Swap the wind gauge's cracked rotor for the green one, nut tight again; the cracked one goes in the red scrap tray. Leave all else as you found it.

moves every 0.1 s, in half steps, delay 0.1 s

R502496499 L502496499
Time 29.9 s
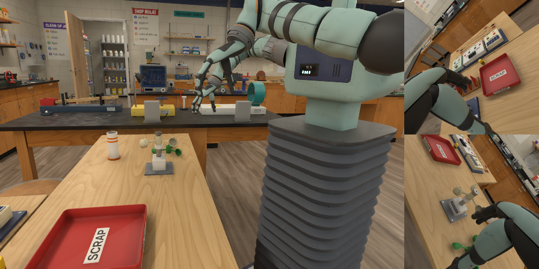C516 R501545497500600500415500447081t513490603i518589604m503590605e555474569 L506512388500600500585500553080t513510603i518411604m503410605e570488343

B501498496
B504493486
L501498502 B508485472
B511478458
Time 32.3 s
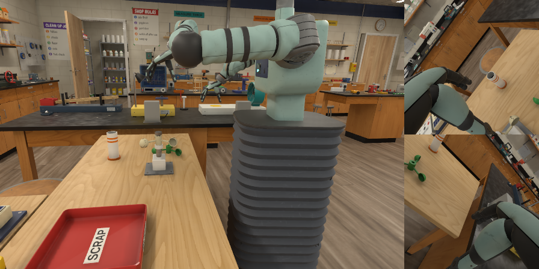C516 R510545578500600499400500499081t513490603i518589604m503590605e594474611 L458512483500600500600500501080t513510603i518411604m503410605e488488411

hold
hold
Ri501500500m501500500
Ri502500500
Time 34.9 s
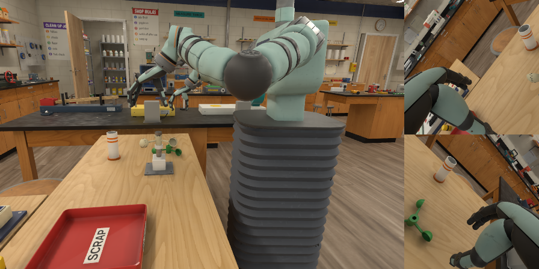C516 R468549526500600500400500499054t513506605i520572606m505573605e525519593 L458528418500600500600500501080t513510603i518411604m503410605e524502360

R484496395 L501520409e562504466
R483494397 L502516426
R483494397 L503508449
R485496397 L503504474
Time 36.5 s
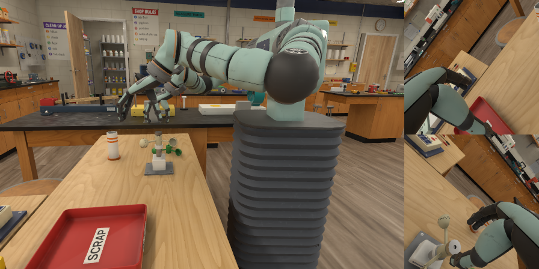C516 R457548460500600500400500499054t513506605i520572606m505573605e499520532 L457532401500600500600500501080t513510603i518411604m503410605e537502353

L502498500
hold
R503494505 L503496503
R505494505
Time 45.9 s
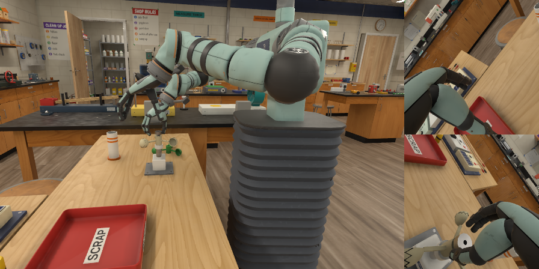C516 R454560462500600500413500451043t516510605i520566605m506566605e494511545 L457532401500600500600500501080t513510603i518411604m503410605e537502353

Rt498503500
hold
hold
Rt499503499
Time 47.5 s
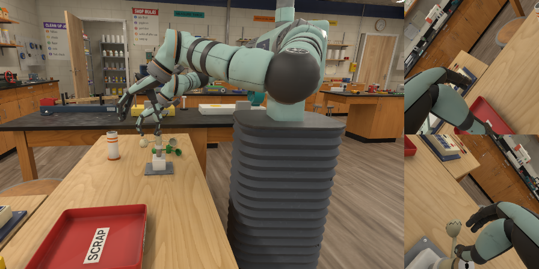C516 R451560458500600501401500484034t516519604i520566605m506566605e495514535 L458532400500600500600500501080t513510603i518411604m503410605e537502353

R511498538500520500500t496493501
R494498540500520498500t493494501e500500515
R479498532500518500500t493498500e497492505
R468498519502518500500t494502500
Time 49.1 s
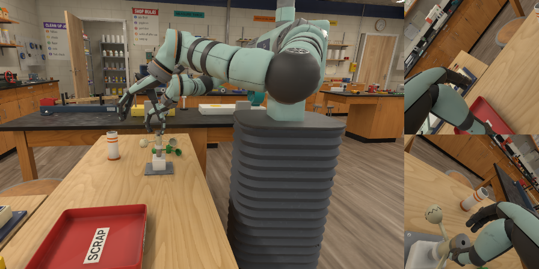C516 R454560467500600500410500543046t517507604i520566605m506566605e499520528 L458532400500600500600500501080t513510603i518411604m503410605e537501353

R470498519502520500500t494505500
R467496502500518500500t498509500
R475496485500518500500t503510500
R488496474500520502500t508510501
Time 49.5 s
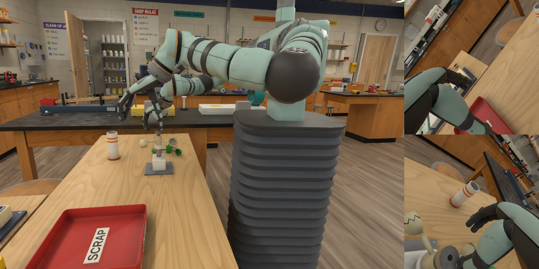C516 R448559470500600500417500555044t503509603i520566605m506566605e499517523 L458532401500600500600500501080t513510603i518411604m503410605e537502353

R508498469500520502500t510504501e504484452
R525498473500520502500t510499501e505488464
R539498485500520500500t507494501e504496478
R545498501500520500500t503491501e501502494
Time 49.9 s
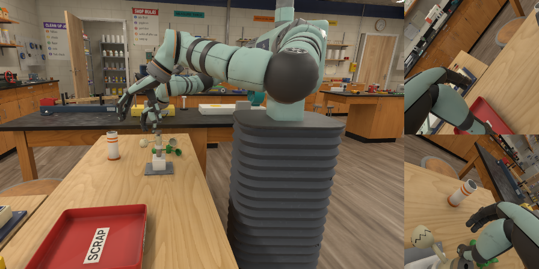C516 R449559464500600500426500567031t516522604i520566605m506566605e500515516 L457532400500600500600500501080t513510603i518411604m503410605e537501353

R538496504500520502500t499490501e513514491
R528494497500518500500t495492501e536532466
R518496494500514500500t494495500e542532459
R509500496t496499500e523514475
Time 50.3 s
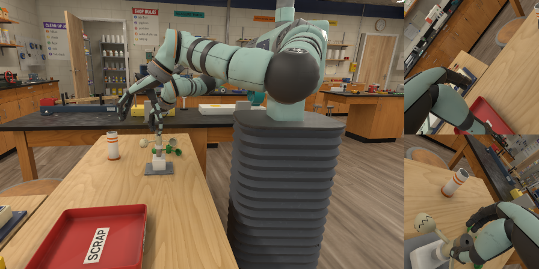C516 R456559463500600500437500577041t516512605i520566605m506566605e506521511 L458532401500600500600500501080t513510603i518411604m503410605e537501353

Rt497502500e504500493
R501498502500500500500
hold
R503496503
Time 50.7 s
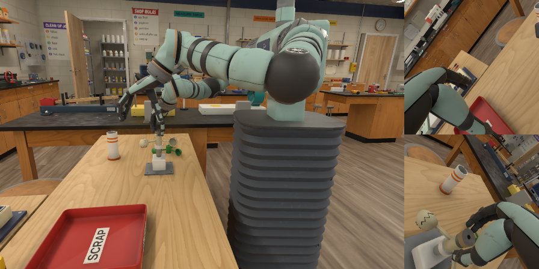C516 R456560463500600500438500578041t513513605i520566605m506566605e506521510 L458532400500600500600500501080t513510603i518411604m503410605e537502353

hold
R501496504
R497496512
R499498520
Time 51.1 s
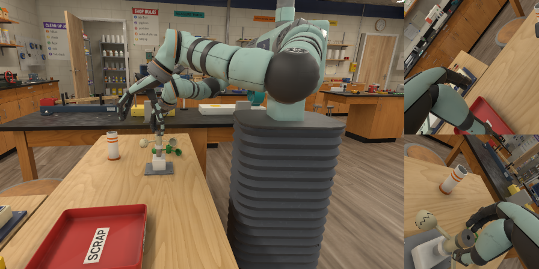C516 R456560463500600500438500578040t513513605i520566605m506566605e506521511 L458532400500600500600500501080t513510603i518411604m503410605e537501353

R508498533e514530518
R504496540e515532522
R489496543e490506530
R472498528e466474526
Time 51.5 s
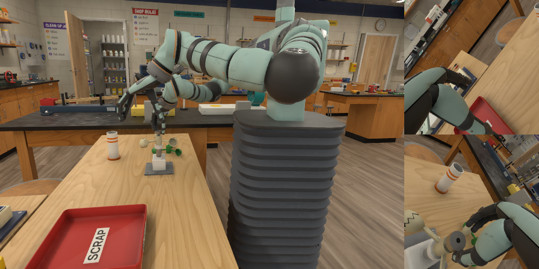C516 R456560470500600500438500578044t512510605i520566605m506566605e507526517 L458532400500600500600500501080t513510603i518411604m503410605e537502353

R458498510t502504499e456448509
R461496490t503503499e461438490
R474496473t506502500e473442470
R495496464t506499500e488456466
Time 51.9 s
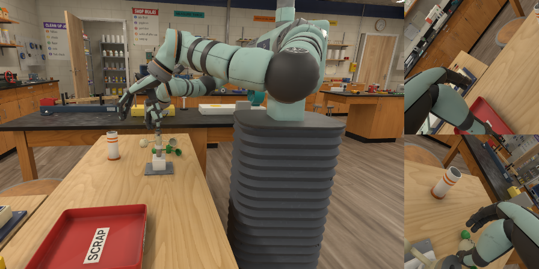C516 R448560471500600501438500578037t510516603i520566605m506566605e500515516 L457532401500600500600500501080t513510603i518411604m503410605e537502353

R520494464t505497501e497474472
R537494476t501497500e501492490
R546496491t499498500e526542496
R536496503t498499500e546568489
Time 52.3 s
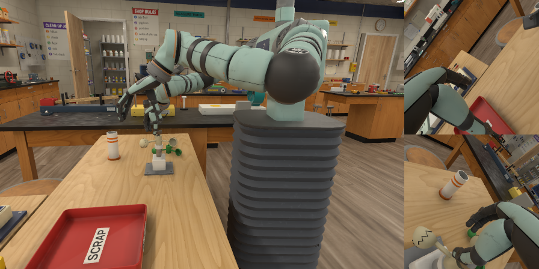C516 R452559463499600501438499578039t515514604i520566605m506566605e501516512 L458532400500600500600500501080t513510603i518411604m503410605e537501353

R522498502
R514498495
hold
hold
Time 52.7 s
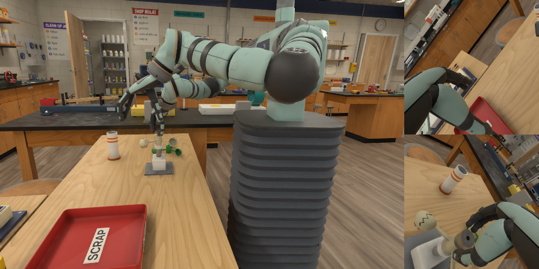C516 R456560463500600500438500578040t513513604i520566605m506566605e506521510 L458532401500600500600500501080t513510603i518411604m503410605e537502353

hold
hold
hold
R503496503
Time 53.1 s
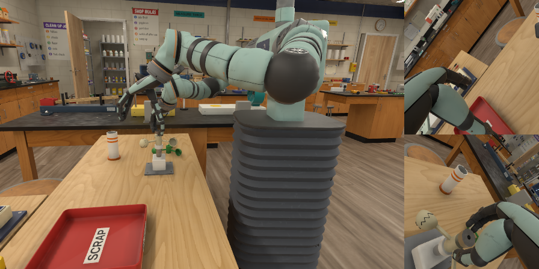C516 R456560463500600500438500578040t513513604i520566605m506566605e506521510 L458532401500600500600500501080t513510603i518411604m503410605e537502353

R503494503
hold
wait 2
Rt500505500i500495500m500495500
hold
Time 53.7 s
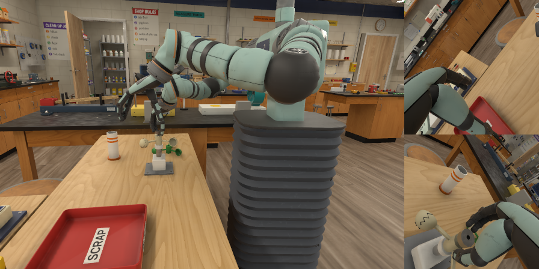C516 R456559463500600500438500578040t513513604i520566605m506566605e506521510 L458532400500600500600500501080t513510603i518411604m503410605e537502353

Rm500495500
Rt499504500i500496500m500495500
Ri500496500m500495500
Rt500503500i500496500m500495500
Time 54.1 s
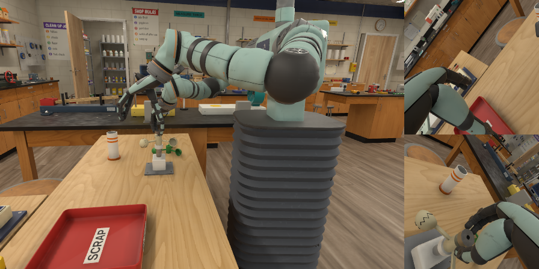C516 R456559463500600500438500578028t513519604i520560605m506559605e506521510 L458532400500600500600500501080t513510603i518411604m503410605e537502353

Rt500503500i500496500m500495500
Rt500503500i500496500m500495500
Rt500504500i500496500m499500500
Rt500499500i500498500
Rt500504500i500499500m500497499
Rt501508498i499497499m500494498
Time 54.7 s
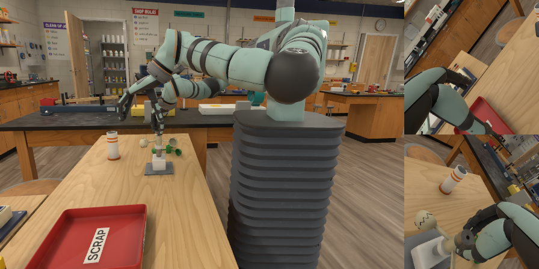C516 R456559463500600500438500578020t513522604i520555605m505555605e506521510 L458532401500600500600500501080t513510603i518411604m503410605e537502353

Rt501507498i499498499m500495498
Rt501507498i499497499
R502494500500478500500i500497499e481490524
R502494500500438500500e452474572
R503496503500410500500t501507498i500496499m500495498
R503496505500400498500t501509498m500494498e458470599
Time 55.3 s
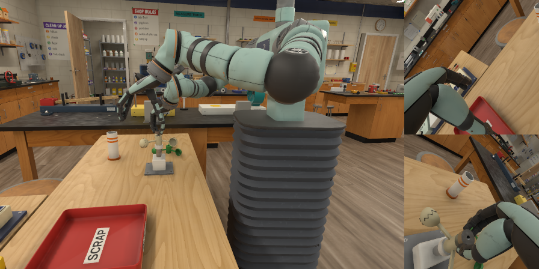C516 R456559463499600501417499556020t513522604i520555605m505555605e499518523 L458532401500600500600500501080t513510603i518411604m503410605e537502353

R503496503500398498500t501510498i499495499
R502496500499398498500t500510498e484480587
R502496500499400498500
R503496503499400498500m500494498
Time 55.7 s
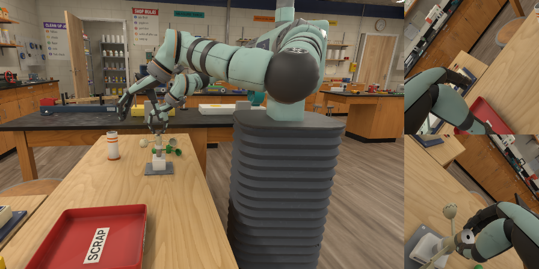C516 R456559463500600501402500482020t513523604i520555605m505554605e494513543 L458532401500600500600500501080t513510603i518411604m503410605e537501353

R504496501500396498500
R504496501500392498500
R503496503499392498500
R503494503499392498500
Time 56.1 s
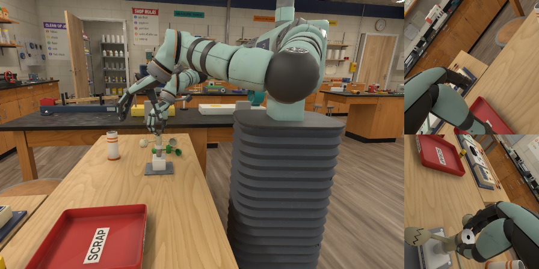C516 R457559463500600502444502417019t512523604i520555605m505555605e492505551 L457532401500600500600500501080t513510603i518411604m503410605e537501353

R501492502498416500500
R502492500496458499500
R503496503
R503498503
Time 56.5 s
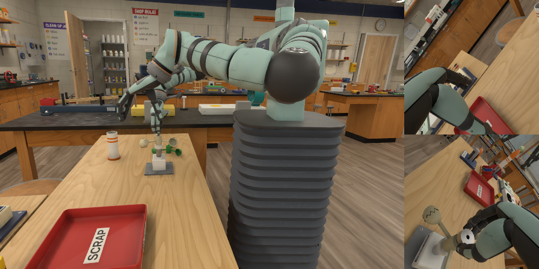C516 R456558463500600500490500400019t513523604i520555605m505554605e492505549 L458532400500600500600500501080t513510603i518411604m503410605e537501353

hold
hold
hold
hold
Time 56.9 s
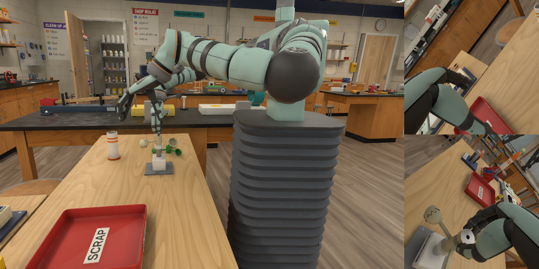C516 R457559463500600500490500401019t513523604i520555605m505554605e492505549 L458532401500600500600500501080t513510603i518411604m503410605e537501353

Li501500500m501500500
Li502500500
Lm502500500
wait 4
R503480503 L501502519t500498501i500505501m500503500
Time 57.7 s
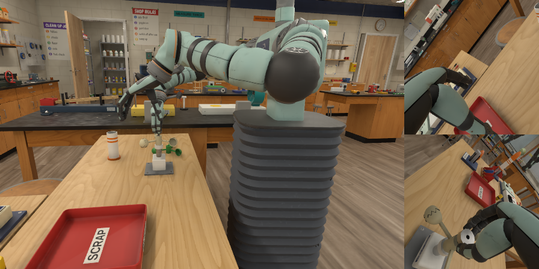C516 R457559463500600500490500401019t513523604i520555605m505554605e492505549 L458532401500600500600500501080t513510603i520411604m506410605e537501353

R500462508 L502508542t500492501i500511501m500508500
R492456531 L501516566t500488501i500514501m500512500
R482458555500502502500 L501522585t500488501m500512500
R474470578500504500500 L500526597i500504500m500505500
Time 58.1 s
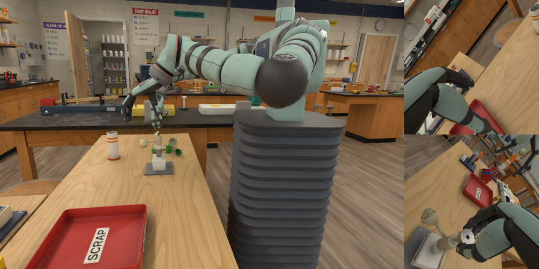C516 R455551467500600500490500401019t513523604i520555605m505554605e491500555 L457536411500600500600500501069t513503604i520423606m505420605e529507359

R468484593 L498528603t500494499i500502500m500505500
R467492597500502500500 L500528603t500496500i500506500m500506500
R467492595 L501528601t500505499i500501500m500502500
R467492595500502500500 L501528601t500500499
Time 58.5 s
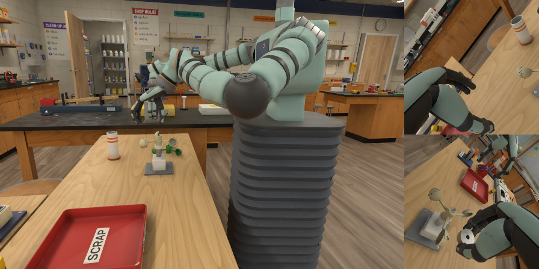C516 R448548487500600500487500401019t513523604i520555605m505554605e495499568 L457543433500600500600500501054t513494605i520429606m505427605e517516373

R467492595500504500500 L501528599t501486499i500505500m500507499
R467492595t499510497m500495498 L500526595t500501500i500499500m500499500
R467494595502504500500 L500524587t500496500i500501500m500501500
R468494593 L501518566t499506499i500496499m500496500
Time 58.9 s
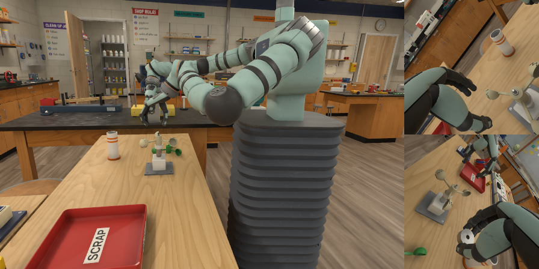C516 R440547508500600500485500401019t513523604i520555605m505554605e499498576 L456549455500600500600500501049t513491605i520430606m505429605e509522390

R468492593500502500500 L502510542m500498500
R468490593500504500500 L503504519i500498500
R468490591e499486506
R466492590502504500500
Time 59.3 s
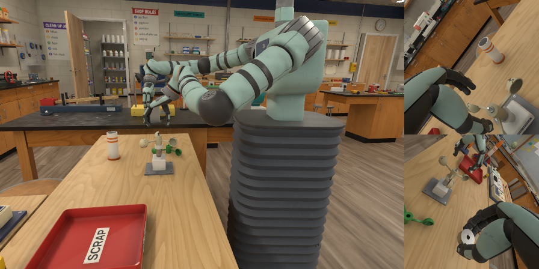C516 R432546530500600499483499402019t512523604i520555605m505554605e501497580 L456552463500600500600500501055t512495604i520427605m505427605e508524395

R466490590
R469492587502502500500
R472492577502502500500
R481492557502502500500
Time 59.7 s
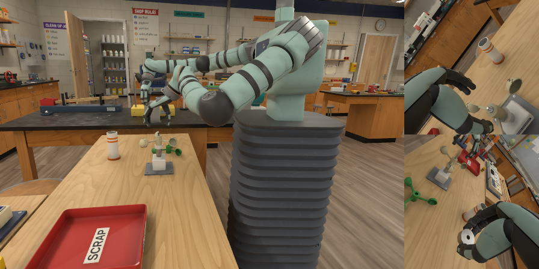C516 R424545550500600499481499402019t512523604i520555605m505554605e498494576 L456552463500600500600500501056t512495604i520427605m505427605e508524395

R489494534502502500500
R496496515t502510497
hold
hold
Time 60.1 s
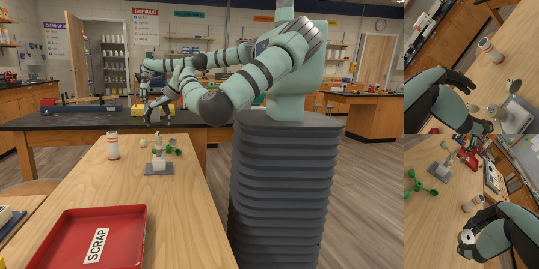C516 R422545557500600500480500402019t512523604i520555605m505554605e495493572 L456552463500600500600500501056t512495604i520427605m505427605e508524395

hold
hold
R505496495t500506499i500496499m500496499
R506496493 L503496497
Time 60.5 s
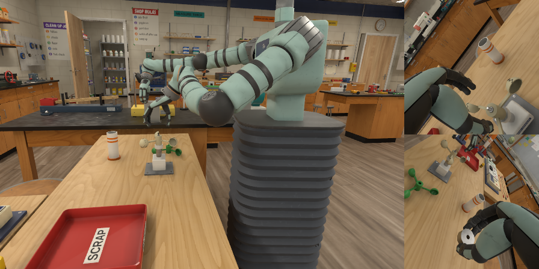C516 R422545557500600500480500402020t513523604i520555605m505554605e495493572 L456552463500600500600500501056t512495604i520427605m505427605e508524395

hold
hold
L500512498t500497500m500501500
L500528498t500493500i500504500m500505500
